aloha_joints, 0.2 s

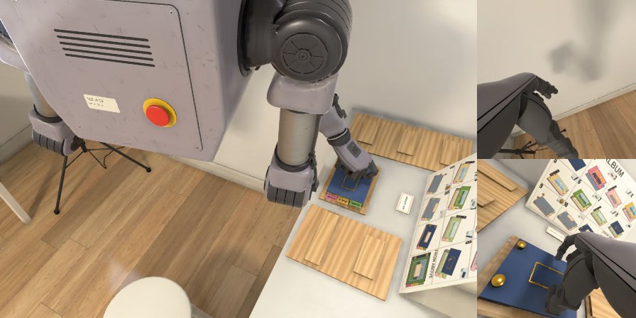R joints 0 -3 78 -37 -93 114, 351 -359 790, 0 0 -100, -36 -93 0, 28, tips 15 17 108, 24 76 109, 5 44 67, -12 41 60, -27 39 54. L joints 0 21 100 19 -62 4, 487 386 893, 0 0 -100, -100 0 0, 96, tips 15 12 123, 26 -105 124, 5 -106 125, -16 -106 122, -40 -102 103. Torso joints 644. Base. Camera -405 -270 1619, 65 23 -73, 29 -96 -5
[-0.004, 0.368, 1.741, 0.331, -1.080, 0.070, 1.00, 0.015, 0.012, 0.123, 0.026, -0.105, 0.124, 0.005, -0.106, 0.125, -0.016, -0.106, 0.122, -0.040, -0.102, 0.103, -0.002, -0.045, 1.368, -0.644, -1.622, 1.995, 0.29, 0.015, 0.017, 0.108, 0.024, 0.076, 0.109, 0.005, 0.044, 0.067, -0.012, 0.041, 0.060, -0.027, 0.039, 0.054, 0.644, 0.000, 0.000, 0.000]

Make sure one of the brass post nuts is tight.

[-0.004, 0.368, 1.741, 0.331, -1.080, 0.070, 1.00, 0.015, 0.012, 0.123, 0.026, -0.105, 0.124, 0.005, -0.106, 0.125, -0.016, -0.106, 0.122, -0.040, -0.102, 0.103, 0.013, -0.034, 1.414, -0.636, -1.671, 1.958, 0.29, 0.014, 0.018, 0.108, 0.024, 0.076, 0.109, 0.005, 0.044, 0.072, -0.012, 0.040, 0.065, -0.027, 0.038, 0.058, 0.644, 0.000, 0.000, 0.000]
